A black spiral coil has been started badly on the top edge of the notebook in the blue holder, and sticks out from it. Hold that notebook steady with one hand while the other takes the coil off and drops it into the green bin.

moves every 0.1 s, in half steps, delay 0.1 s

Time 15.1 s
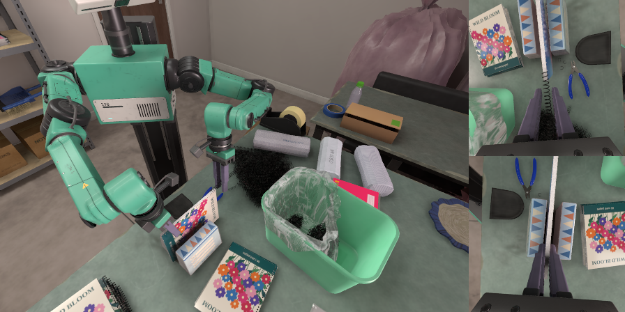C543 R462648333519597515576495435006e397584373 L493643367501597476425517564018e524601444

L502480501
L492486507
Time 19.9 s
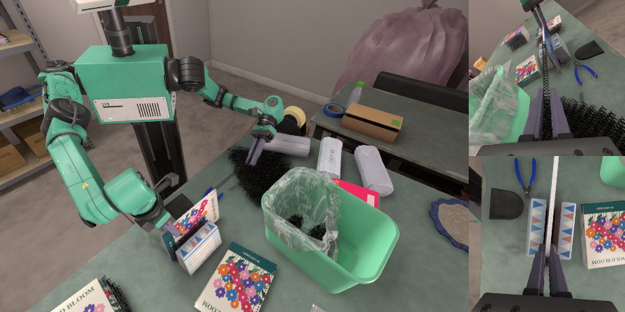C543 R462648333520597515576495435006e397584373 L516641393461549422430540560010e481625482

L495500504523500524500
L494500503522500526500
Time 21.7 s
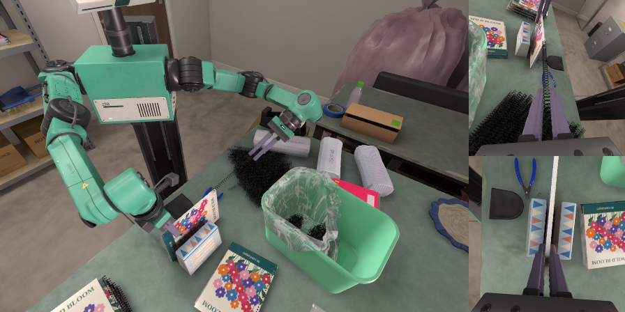C543 R462648333520597515576495435006e396584372 L517630391433569472432457559011e516604467

L505452480519512483500
L507450488515510486500
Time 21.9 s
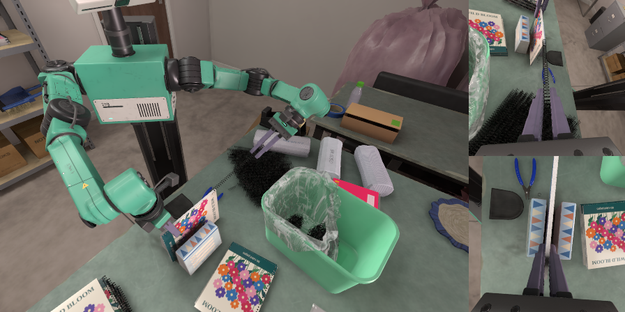C543 R462648333520597515576495435006e396584372 L518625388437575482432457559011e521599461

L507446495513508489500
L509448500509506492500
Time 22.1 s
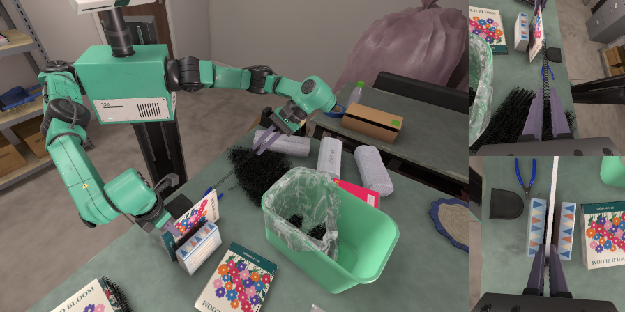C543 R462648333520597516576495435006e396584372 L519619387440579489431457559011e524594457

L509456505506506494500e510464483
L503474502e505474491
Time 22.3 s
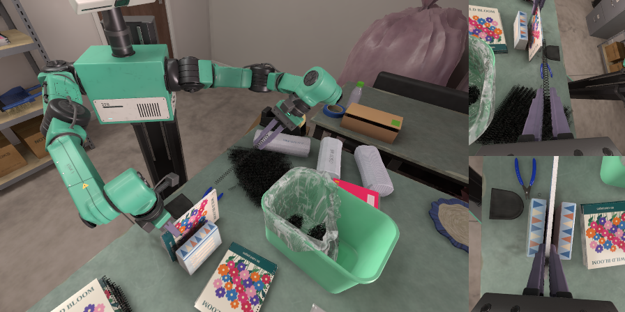C543 R462648333520597516576495435006e396584372 L520613387442581492431457559011e525591453

L497492501503502499500e501488498
L497498501501500498500e501496498
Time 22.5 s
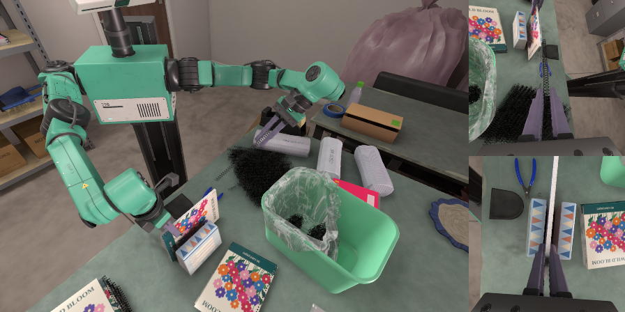C543 R462648333520597515576495435006e396584372 L520612387443582494432457559011e526588452

hold
hold
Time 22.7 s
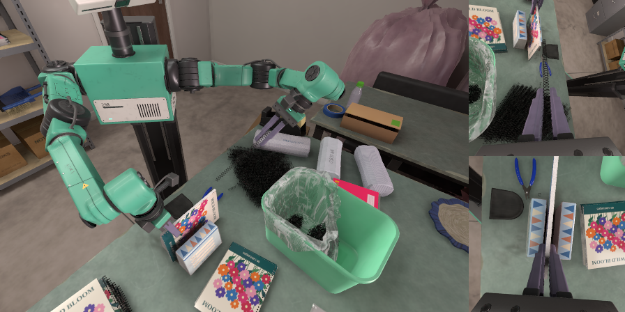C543 R462648333520597515576495435006e396584372 L520612388443582494432457559011e526587452

L514500492491496500500
L534500480479490497500
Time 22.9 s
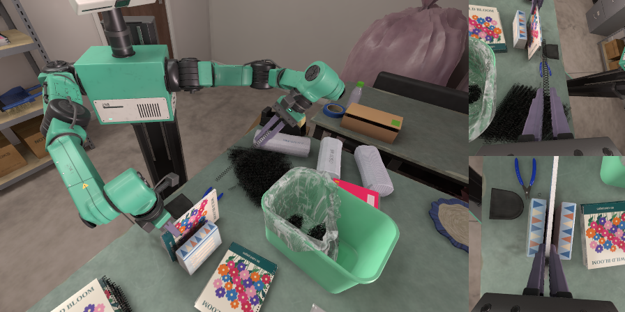C543 R462648333520597516576495435006e396584372 L521612387443582493431458559011e526588452

L560498472467486493500e497524501
L580496465461482492500e497522501
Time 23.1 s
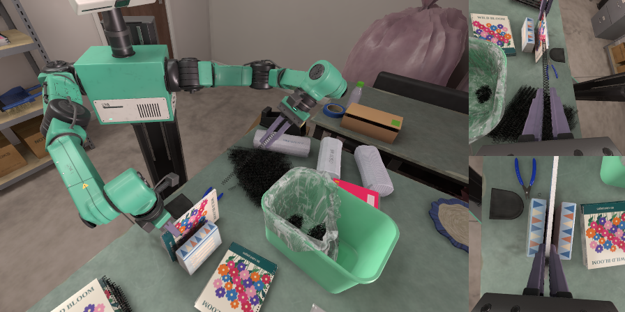C543 R462648333520597515576495435006e396584372 L526612385445582483428464560011e526588453

L595492466460482489500
L605492477465484485500
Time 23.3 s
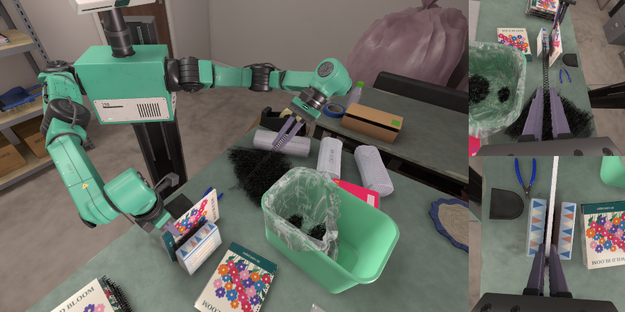C543 R462648333520597515576495435006e396584372 L536611381449579467423476559011e525591453

L609496486478486478500
L604506490493490471500
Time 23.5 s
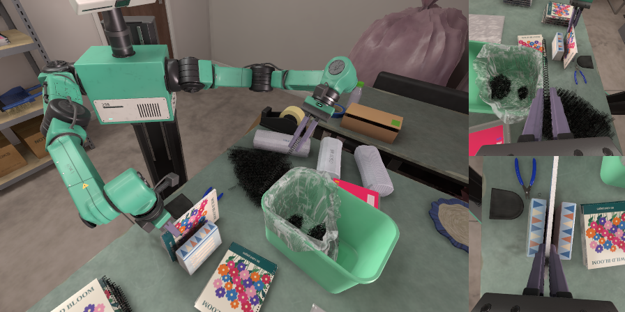C543 R462648333520597515576495435006e396584372 L548611379456577455419487557011e525591453

L578526484511498467500
L545546477528508467500
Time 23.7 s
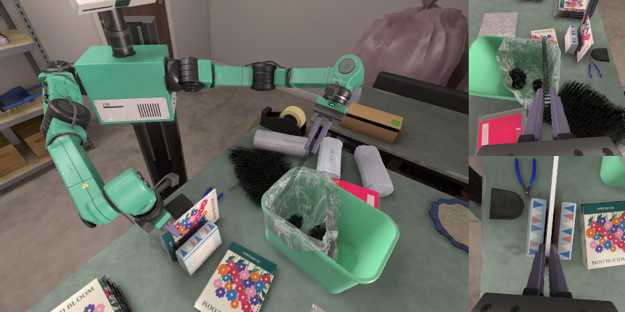C543 R462648333520597515576495435006e396584372 L559612377466582453417496555011e526588449

L512552466536514470500
L491550458537514468500
